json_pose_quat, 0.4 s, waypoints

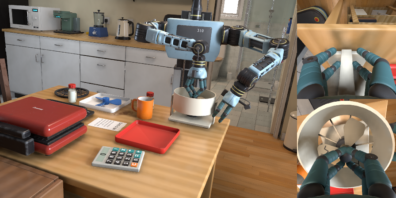R 454 47 134, 0 1 -100, 36 93 1, 0, tips 20 -6 129, 19 6 130, -19 7 129, -19 -11 130. L 479 167 51, -9 -43 -90, 98 -22 0, 45, tips 19 31 131, 19 -30 131, -19 -21 131, -19 21 131. Base. Camera 1735 33 498, -94 -15 -30, -18 98 6
{"right": {"position": [0.454, 0.047, 0.134], "rotation": [0.002, 0.181, 0.984, 0.004], "gripper": 0.000, "thumb": [0.020, -0.006, 0.129], "index": [0.019, 0.006, 0.130], "middle": [-0.019, 0.007, 0.129], "ring": [-0.019, -0.011, 0.130]}, "left": {"position": [0.479, 0.167, 0.051], "rotation": [0.141, 0.761, 0.609, -0.175], "gripper": 0.045, "thumb": [0.019, 0.031, 0.131], "index": [0.019, -0.030, 0.131], "middle": [-0.019, -0.021, 0.131], "ring": [-0.019, 0.021, 0.131]}, "base": [0.000, 0.000, 0.000]}

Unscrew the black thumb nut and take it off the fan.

{"right": {"position": [0.456, 0.044, 0.135], "rotation": [0.003, -0.375, 0.927, -0.001], "thumb": [0.019, 0.002, 0.126], "index": [0.019, -0.008, 0.123], "middle": [-0.019, -0.005, 0.123], "ring": [-0.019, 0.002, 0.124]}, "left": {"position": [0.480, 0.169, 0.049], "rotation": [0.139, 0.761, 0.610, -0.174], "index": [0.019, -0.031, 0.131], "middle": [-0.019, 0.000, 0.123], "ring": [-0.019, 0.001, 0.123]}}
